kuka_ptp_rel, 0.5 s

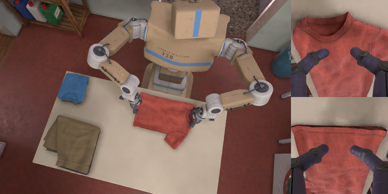R joints 116 25 -111 103 -67 20 -11, 400 -166 86, 0 14 -99, -100 0 0, 36, tips 0 -26 146, 0 26 146. L joints 116 24 -110 102 -67 20 -10, 400 159 87, 0 -14 -99, 100 0 0, 35, tips 0 26 146, 0 -26 147. Torso joints 433. Base. Camera 663 -64 1263, -27 -6 -96, -23 97 0

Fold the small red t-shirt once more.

R: PTP_REL {A1 0.02, A2 0.04, A3 0.02, A4 0.08, A5 0.00, A6 -0.02, A7 0.05}
R: GRIP(35.7)
L: PTP_REL {A1 0.02, A2 0.02, A3 0.02, A4 0.08, A5 -0.01, A6 -0.02, A7 0.06}
L: GRIP(35.6)
SET_base({forward 19.9, left -0.9, turn_left 0.09})
